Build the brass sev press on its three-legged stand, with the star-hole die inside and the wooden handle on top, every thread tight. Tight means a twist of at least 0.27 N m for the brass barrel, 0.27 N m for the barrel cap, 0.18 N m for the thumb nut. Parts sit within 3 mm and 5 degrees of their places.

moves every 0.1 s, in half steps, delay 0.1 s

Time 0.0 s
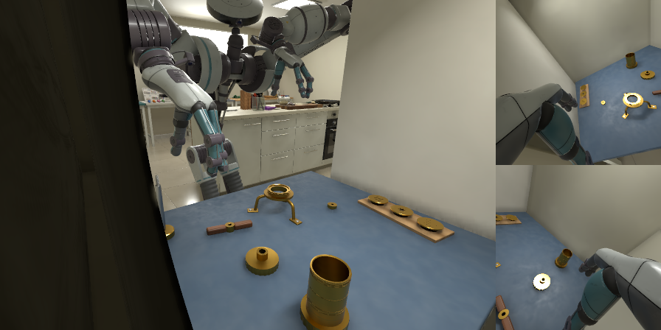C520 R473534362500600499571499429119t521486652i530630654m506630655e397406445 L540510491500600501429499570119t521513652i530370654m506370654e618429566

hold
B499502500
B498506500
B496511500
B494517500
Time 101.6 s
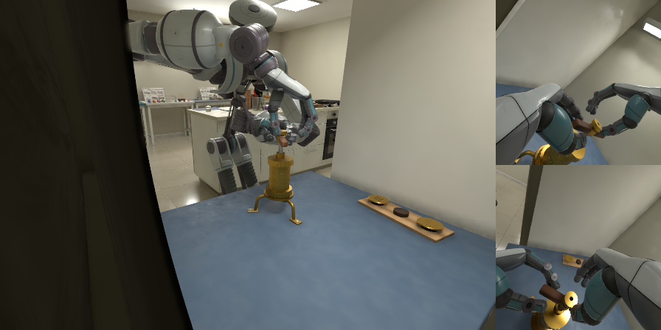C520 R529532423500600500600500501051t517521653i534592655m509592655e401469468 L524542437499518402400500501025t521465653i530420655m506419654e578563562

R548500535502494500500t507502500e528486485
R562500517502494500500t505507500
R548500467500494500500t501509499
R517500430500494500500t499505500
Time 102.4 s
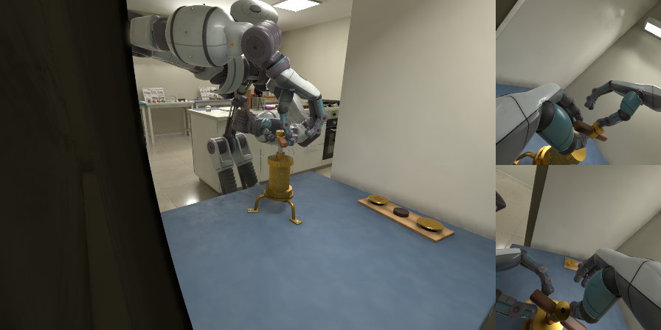C520 R532532419500600500599500511042t517529652i534592655m509592655e406468465 L525542437499518402400500501025t521465653i530420655m506419654e579563562

R490500545500494500500t507494501
R515500546500494500500t509498501
R542500542500494500500t508502500
R560500527500494500500t505506500
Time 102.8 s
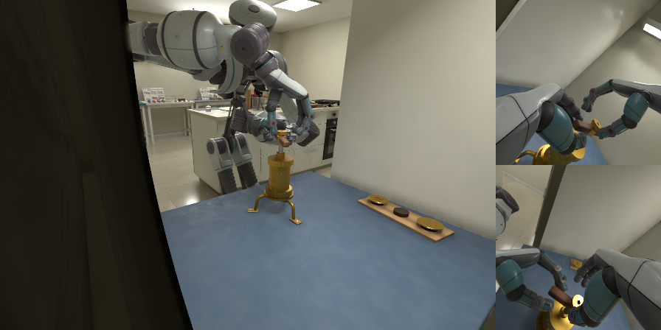C520 R531532428500600500599500515055t522516654i534592655m509592655e405468466 L524542438499518402400500501025t521465653i530420655m506419654e578563562

R552500474500492500500t501507500
R525502432500492500500t498504500e550490476
R477502446502494500500t497502500e507510495
R440504485502494500500t496500500
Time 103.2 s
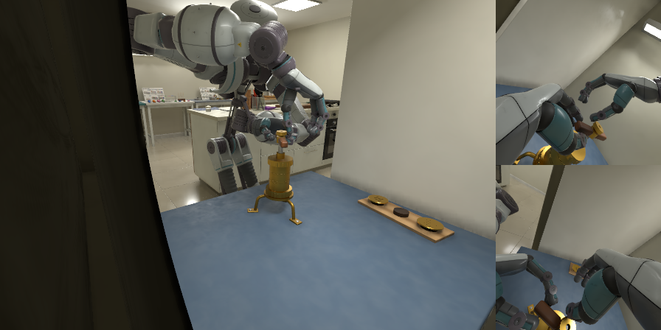C520 R539532421500600500598500521047t524525654i534592655m509592655e413465462 L525542438499518402400500501025t521465653i530420655m506419654e579563562

R439498516498494500500t498498500
R455498527498494500500t502494501
R463500521t507494501
R468500506t507498500
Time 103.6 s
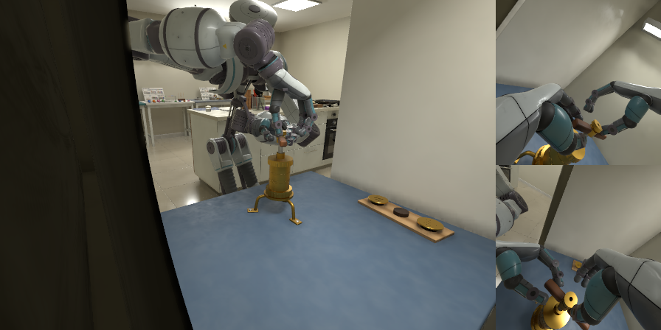C520 R528532423500600500597500525049t518523653i534592655m509592655e404470466 L524542437499518402400500501025t521465653i530419655m506419654e578563562

R480500498t502500500
Rt500501500
Rt499502500
hold
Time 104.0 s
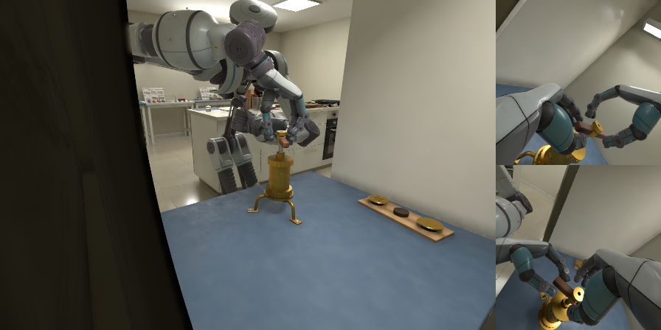C520 R524533423500600500597500525049t522523653i534592655m509592655e402471467 L524542437499518402400500501025t521465653i530420655m506419654e579563562

Rm500499500
Rt500504500i500496500m500496500
Rt500507500i500493500m500492500
R500500498500502500500t500510500i500490500m500490500
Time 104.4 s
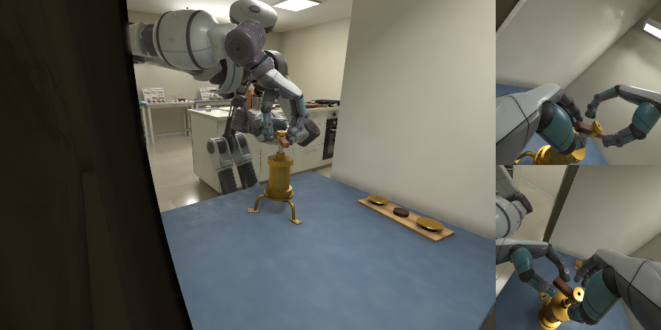C520 R525532423500600500597500525044t522525653i534590655m509590655e402471467 L524542438499518402400500501025t521465653i530420655m506419654e579563562

Rt500511500i500489500m500489500
R500500500500502500500t500511500i500489500m500494500
Rt500502500i500495500m500494500
R500502500500502500500m500498499
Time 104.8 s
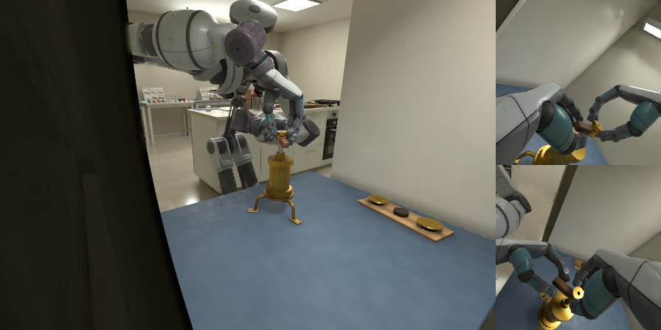C520 R525532423500600500597500524023t521535654i534577655m509580655e402471467 L524542437499518402400500501025t521465653i530420655m506419654e578563562

R500502500500504500500t501511497i499496499m499494498
R500502500500508500500t502521494i499493498m499491496
R500502500500512500500t502526492i498490497m499488495
R500502500500528500500t502524493
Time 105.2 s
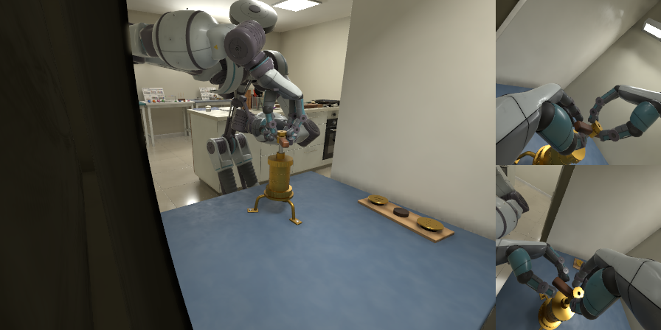C520 R525533423500600500598500519020t522537653i534576655m509579655e401471468 L524542437499518402400500501025t521465653i530420655m506419654e579563562

R500502500500552500500i498490497m499487495
R500502500500566500500t501517495i499493497m500490496
R500502500500570500500t501519494i499492497m500489496
R500502500498570500500t501521494m500488496
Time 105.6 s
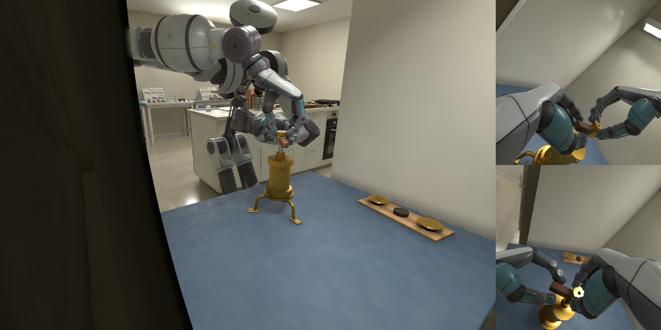C520 R525533423499600501598501482020t522537653i533576654m509579655e395475471 L524542438499518402400500501025t521465653i530420655m506419654e579563562

R500502500498570500500t501522493i499491497m499488495
R500502500498572500500
R500502498498562500500t502522493m499487495
R498502498498534500500e506500493 Li500504499
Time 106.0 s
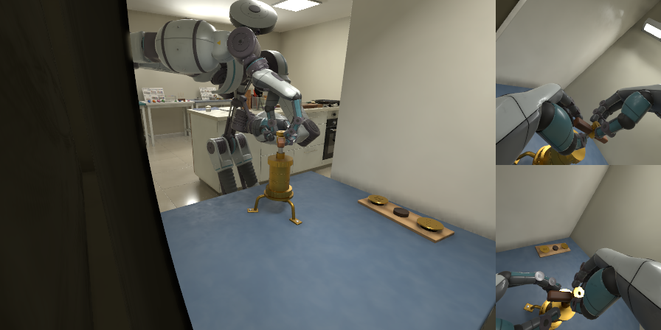C520 R525533423501600500577500436019t520537653i534574654m509580655e394475472 L525542438499518402400500501026t521465653i530416656m506419654e579563562

hold
R497502497500502502500t504522493i499495498m499486494 Li500506498
Li500502499
Li500499500
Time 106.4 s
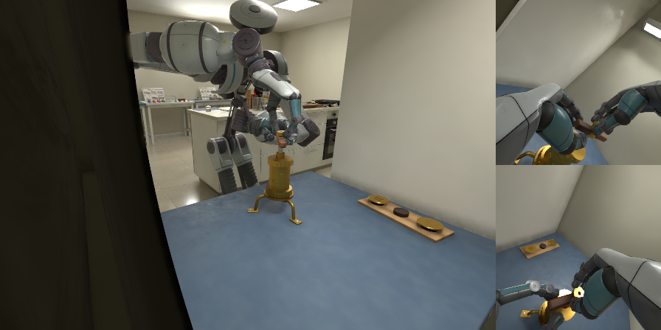C520 R525533423501600500570499429019t522537653i534575654m509579655e394475472 L524542438499518402400500501024t522465653i530421654m506419654e578563562

Rt501519494m499488495
R501500494t500508498i499497499m500495498
R506500493t499500500i500501500m500501500
R522498494500488500500t499500500
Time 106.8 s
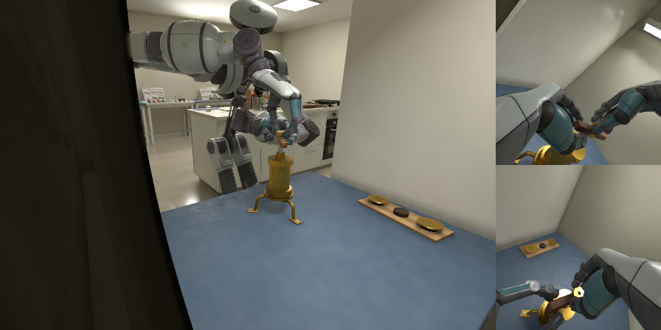C520 R525532423500600500570500429020t523536653i534575654m509579655e395474471 L524542438499518402400500501025t522465653i530420654m506419654e578563562

R543498501500472500500t500501499m500502500
R564500495500464500500t500502499i500502500m500502500
R577500484500462500500t501504499i500503500m500503500
R548500457500460500500t499503499i500507501m500506500e548474475
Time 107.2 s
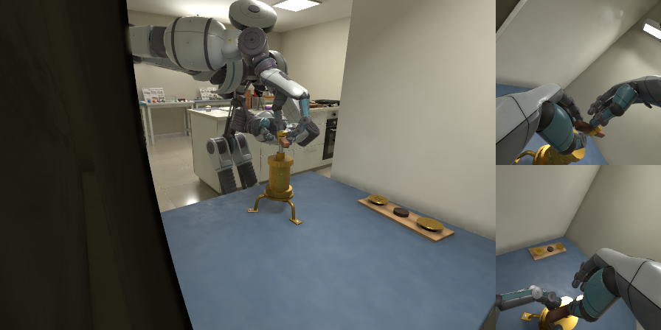C520 R534532423500600500582500443028t524530654i534576653m509581655e405466466 L524542438499518402400500501025t522465653i530420654m506419654e578563562

R499502436500460498500t499495500i500511501m500508500e519502490
R459500463500462498500t499491500i500512501m500509500e480524506
R444498515500462498500i500509500 Lt500499500
R456498546500462498500
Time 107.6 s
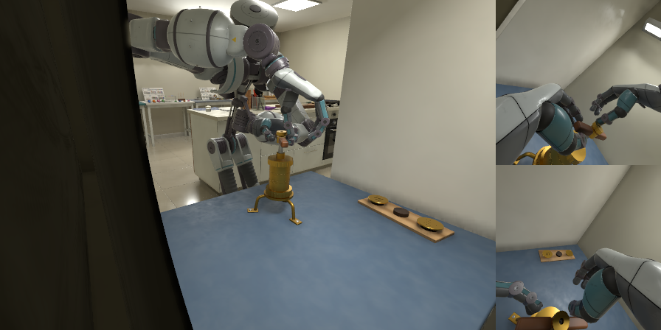C520 R534533414499600500595500469042t522527653i534589655m509590655e403469467 L525542437499518402400500501025t521465653i530420654m506419654e579563562

R477500550502464498500t502494501
R482500539502476500500t506494501 Li500501500
R473498521t508498501 Li500502500
R474498507t505500500
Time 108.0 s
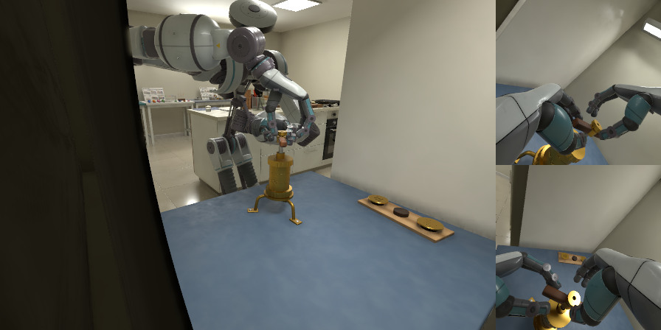C520 R527532423500600499599500490049t521522653i534592654m509592655e397474470 L524542437499518402400500501024t522464653i530419655m506419654e579563562

R485500501502500500500t500501500
Rt498502500
hold
hold
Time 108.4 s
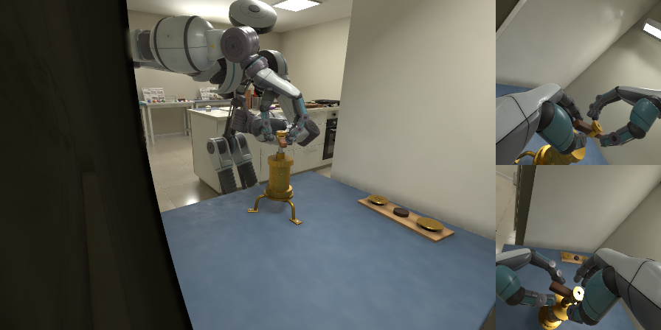C520 R524532423500600500600500490048t522523653i534592654m509592655e396475470 L524542437499518402400500501024t522464653i530420655m506419654e578563562

hold
R500500500t500503500i500498500m500497500
Rt500507500i500494500m500493500
Rt500510500i500491500m500490500
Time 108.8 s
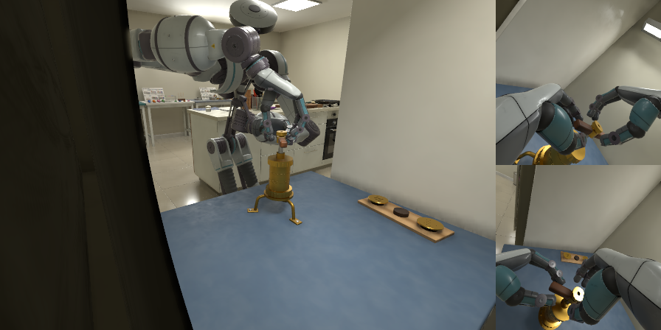C520 R525532423500600500600500490045t521525654i534591654m509590655e396474470 L524542438499518402400500501024t522464653i530420655m506419654e578563562

R500502500500502500500t500511500i500490501m500489500
Rt500511500i500489500m500489500
R500500500500502500500t500504500i500495500m500494500
R500500500500504500500t500498499i500495499m500500499
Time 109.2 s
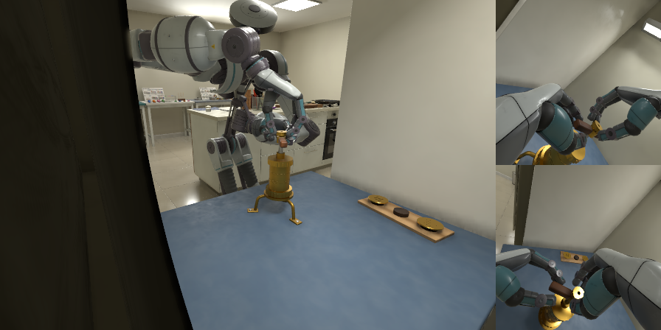C520 R525532423500600500599500489023t521535654i534578655m509579656e396475470 L524542437499518402400500501024t522464653i530420655m506419654e578563562

R500502500500504500500t500507498i499497499m500496498
R500502500500508500500t501517495i499494498m500492496
R500500500500516500500t502525493i498491497m499488495
R500500500500538500500t502520495i499493498m499490497
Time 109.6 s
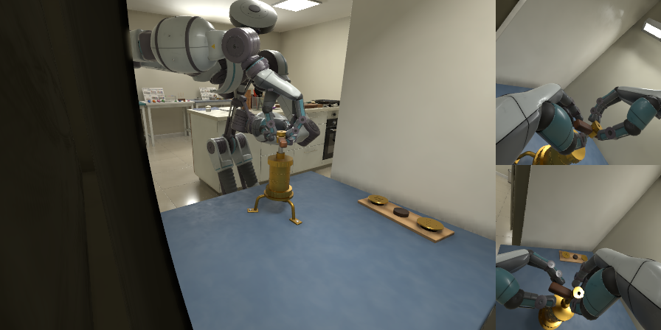C520 R525533423500600500599500484021t521536653i534576654m509579655e395475471 L524542437499518402400500501024t522464653i530420655m506419654e578563562

R500500500500558500500m499490496
R500500500498568500500t503518495
R500500500498570502500t505518495i498493498m500489496
R500500498498574502500t505516495i498494498m500490496
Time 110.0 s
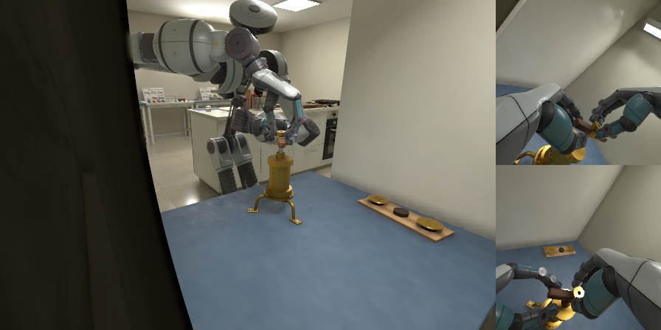C520 R525533423500600500584500445020t518537653i534575654m509579655e393476472 L525542438499518402400500501025t522464653i530417655m506419654e579563562

R500502498500578500500t507518495i498494498m499488495e522482484
R498502498500576500500t508521494i499494498m498486495 Li500507498
R497500497500550502500t509523493m498485494 Li500510497
Rt511524493m498485494 Li499512497
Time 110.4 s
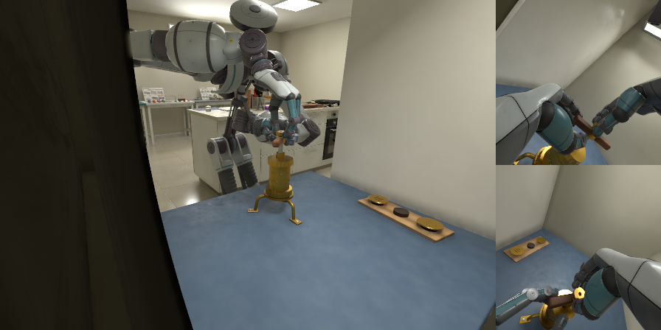C520 R526532423501600500546500411021t517536653i533573653m510582656e398472469 L525542437499518402400500501028t522464653i531412656m506419654e579563562

R493502496500506502500t505522493m498482492 Li499513497
Li499513497
R493502496 Li499514497
Rt502516496i500499500m497486495 Lt500503500i499512497m500497500
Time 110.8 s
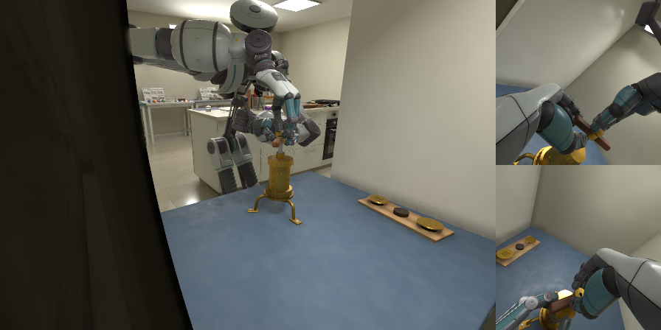C520 R526532423501600499543499410019t523538653i533571653m511582656e399471469 L526542437499518402400500501027t522464653i530414655m506419654e579563562

R493500496t501506499m499495499 Lt500507500i499508497m500494500
Rt500499500i500501500m500501500 Lt500510500i499504497m500491500
R493498496 Lt500510500i500499497m500490500
R493496496i500501500 L491500504i500498498
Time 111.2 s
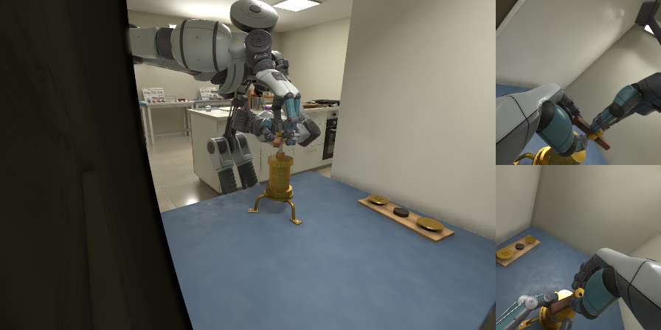C520 R525532423501600499542499409023t522535653i533572653m512584657e399471469 L525542437499518402400500501038t521472653i529414654m506412654e579563562

R494484499t500500499i500501500m499499499 L495498515i500498499
R496470501t500499500i500502500m499501499 L498494530i500499500
R502452509t499495500i500509500m499505499 L498492549i500499500
R510442520t499491500i500514501m499507499 L499490561i500497501e520512523
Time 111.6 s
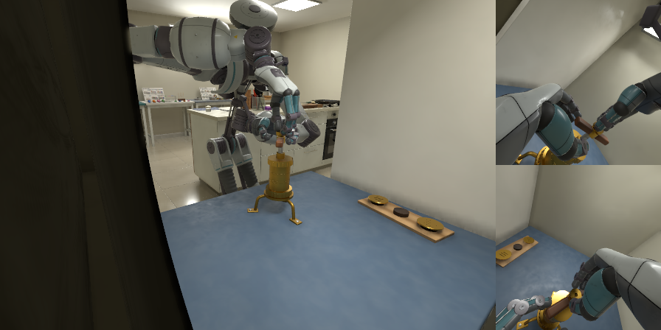C520 R524528423501600500541499409026t523534653i534575653m511585656e399470469 L524541441499518402400500502048t521477653i529410653m506407654e580565565

R524450542t499489500i500515501m499507499 L502488568i500497501e524510523
R533464558i500510501m499505499 L504488568e523512525
R537474567t500496500 L500490566i500499501e517514526
R537474567e535466487 L500490559e515512524
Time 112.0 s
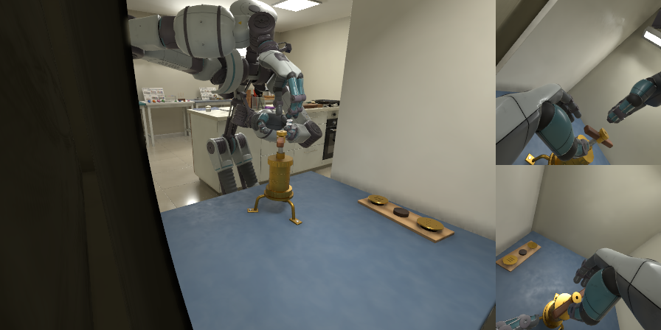C520 R530518433501600499541499409049t521523653i534592655m510593655e403464468 L524539456498518402400500502049t521477653i529407654m506407654e585568570

R534474562i500501500e535466487 L500492547e511506517
R531478556e533466489 L500496531e508504512
R524482542m500499500e526472493 L501498515e503502505
R515490528e521482496
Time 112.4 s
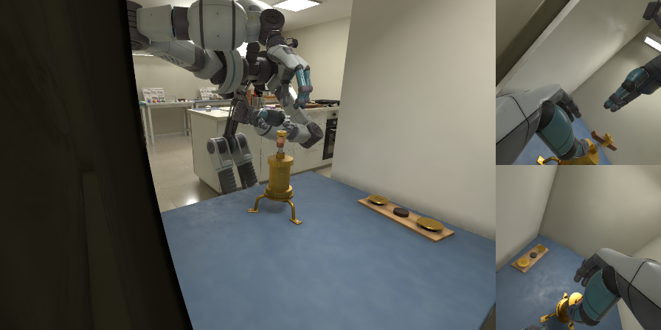C520 R537513445501600499541499409050t522523653i534593655m510594655e409457466 L525537465499518402400500502050t521477653i529407655m506407654e587568573

R505496513
hold
hold
hold
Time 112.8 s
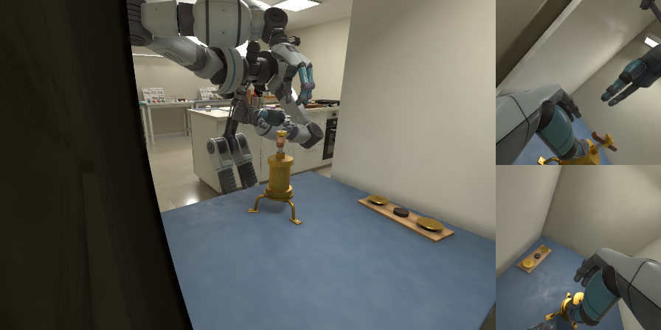C520 R538512448501600500541499409050t522523653i534593655m510593654e410456465 L525537465499518402400500501050t521477653i529407655m506407654e587569573

hold
L500500500
hold
hold
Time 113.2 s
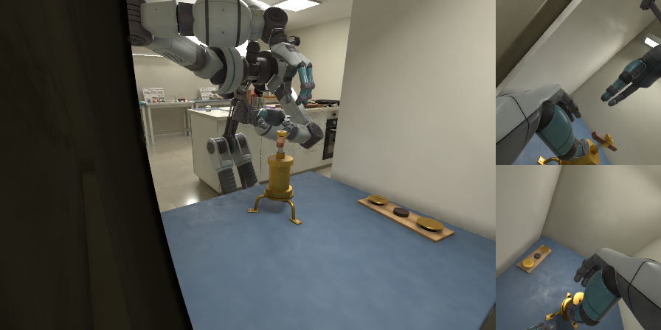C520 R538512448501600500542500409050t522523653i534593655m510593654e410456466 L525537465499518402400500501050t521477653i529407655m506407654e587569573

hold
hold
hold
hold
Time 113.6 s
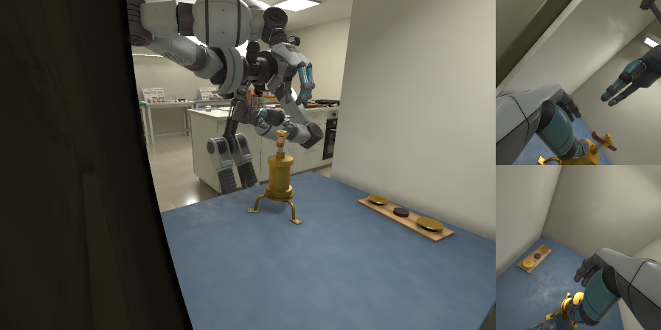C520 R538512448501600500542500409050t522523653i534593655m510593654e410456465 L525537465499518402400500501050t521477653i529407655m506407654e587569573

done
